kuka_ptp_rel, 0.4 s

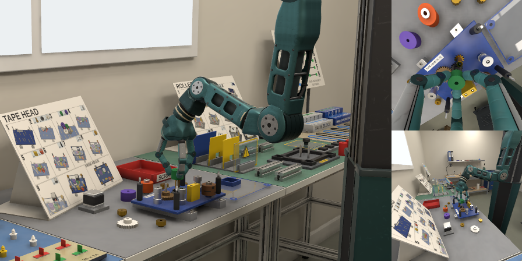R joints 40 0 109 19 -73 152, 375 -204 950, 0 0 -100, -98 20 0, 28, tips 0 -22 152, 19 11 152, -20 11 152. Torso joints 835. Base. Camera 201 1552 1401, 7 -98 -19, -100 -8 3

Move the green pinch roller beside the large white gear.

PTP_REL {A1 -6.23, A2 3.73, A3 6.28, A4 -2.52, A5 -8.46, A6 5.76}
GRIP(13.3)
